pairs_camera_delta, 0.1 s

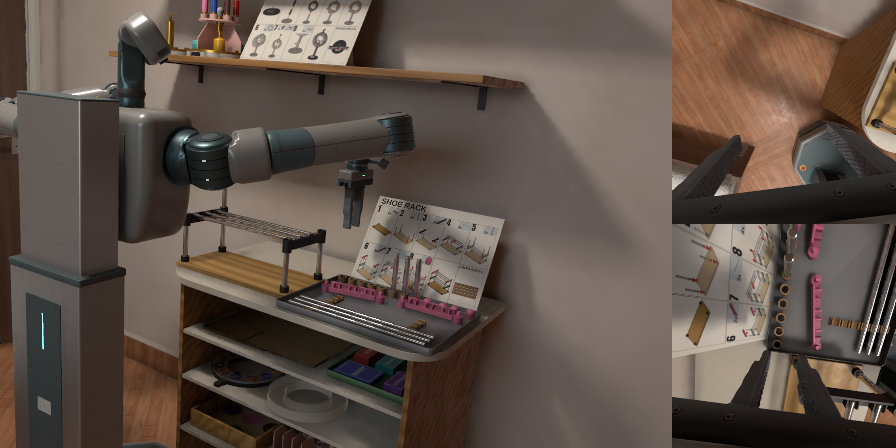R 47 -1 1848, -9 97 22, -54 14 -83, 40. L -730 -166 2012, -8 97 22, 99 11 -11, 128. Base. Camera 602, 8 -97 -22

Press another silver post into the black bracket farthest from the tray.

R: position x=+59 y=+29 z=-26 rotation rx=-0.1 ry=+0.1 rz=-0.2 | L: position x=+0 y=+0 z=+0 | base forward=+0 left=+0 turn_left=+0.0
